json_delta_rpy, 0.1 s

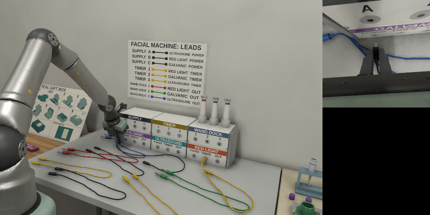R 648 131 34, 45 4 -89, 10 -100 0, 10. Base. Camera -277 -660 509, 82 51 -25, 53 -84 4

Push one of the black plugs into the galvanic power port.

{"arm": {"position": {"x": 3.0, "y": 0.7, "z": 0.1}, "grip": 0.00}}
